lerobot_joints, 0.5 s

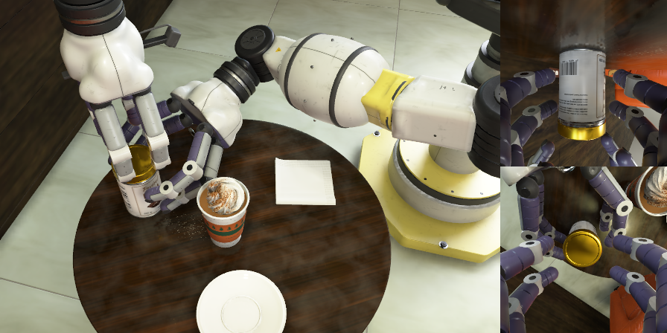R joints 111 18 -102 57 105 -91 -41, 931 -228 656, 0 0 -100, 21 98 0, 93, tips 29 -60 234, 29 59 235, -29 59 235, -29 -59 235. L joints 88 -12 -100 71 17 -84 9, 923 -229 547, 91 5 -40, -5 100 0, 92, tips 29 60 235, 29 -58 234, -29 -59 234, -29 59 234. Torso joints 246. Camera 1125 325 1228, -42 -50 -76, -77 64 0
{"right_j1.pos": 111.4, "right_j2.pos": 18.4, "right_j3.pos": -102.0, "right_j4.pos": 56.7, "right_j5.pos": 105.1, "right_j6.pos": -91.3, "right_j7.pos": -40.8, "right_grip.pos": 46, "right_thumb_x.pos": 29.5, "right_thumb_y.pos": -59.6, "right_thumb_z.pos": 234.5, "right_index_x.pos": 29.5, "right_index_y.pos": 59.1, "right_index_z.pos": 234.9, "right_middle_x.pos": -29.5, "right_middle_y.pos": 59.1, "right_middle_z.pos": 234.9, "right_ring_x.pos": -29.5, "right_ring_y.pos": -58.8, "right_ring_z.pos": 234.9, "left_j1.pos": 87.8, "left_j2.pos": -12.4, "left_j3.pos": -100.1, "left_j4.pos": 70.7, "left_j5.pos": 16.7, "left_j6.pos": -83.6, "left_j7.pos": 8.7, "left_grip.pos": 46, "left_thumb_x.pos": 29.5, "left_thumb_y.pos": 59.6, "left_thumb_z.pos": 234.6, "left_index_x.pos": 29.5, "left_index_y.pos": -58.3, "left_index_z.pos": 233.9, "left_middle_x.pos": -29.5, "left_middle_y.pos": -58.6, "left_middle_z.pos": 234.1, "left_ring_x.pos": -29.5, "left_ring_y.pos": 58.5, "left_ring_z.pos": 233.9, "t1.pos": 246.5}

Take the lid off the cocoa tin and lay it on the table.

{"right_j1.pos": 110.7, "right_j2.pos": 18.5, "right_j3.pos": -101.3, "right_j4.pos": 56.7, "right_j5.pos": 104.4, "right_j6.pos": -91.4, "right_j7.pos": -40.7, "right_grip.pos": 46, "right_thumb_x.pos": 29.5, "right_thumb_y.pos": -59.1, "right_thumb_z.pos": 234.8, "right_index_x.pos": 29.5, "right_index_y.pos": 59.5, "right_index_z.pos": 234.9, "right_middle_x.pos": -29.5, "right_middle_y.pos": 59.5, "right_middle_z.pos": 234.9, "right_ring_x.pos": -29.5, "right_ring_y.pos": -59.2, "right_ring_z.pos": 234.9, "left_j1.pos": 87.6, "left_j2.pos": -12.4, "left_j3.pos": -100.1, "left_j4.pos": 70.6, "left_j5.pos": 16.7, "left_j6.pos": -83.4, "left_j7.pos": 8.7, "left_grip.pos": 41, "left_thumb_x.pos": 29.5, "left_thumb_y.pos": 48.7, "left_thumb_z.pos": 234.5, "left_index_x.pos": 29.5, "left_index_y.pos": -48.6, "left_index_z.pos": 234.7, "left_middle_x.pos": -29.5, "left_middle_y.pos": -48.1, "left_middle_z.pos": 234.2, "left_ring_x.pos": -29.5, "left_ring_y.pos": 48.8, "left_ring_z.pos": 234.7, "t1.pos": 248.0}
